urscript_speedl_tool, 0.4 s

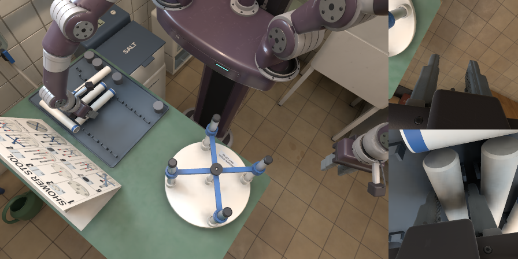R -316 942 495, 21 94 27, -80 0 60, 38. L 442 633 200, 0 100 0, 97 0 -25, 36. Base. Camera 968, 9 90 42, 99 -10 0

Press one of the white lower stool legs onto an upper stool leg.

speedl(in_tool([-0.006, 0.000, -0.014, 0.00, -0.01, 0.00]), a=5) # right
rq_move(255) # right
speedl(in_tool([0.000, 0.000, 0.000, 0.00, 0.00, 0.00]), a=5) # left
rq_move(156) # left
set_base([0.000, 0.000, 0.000])
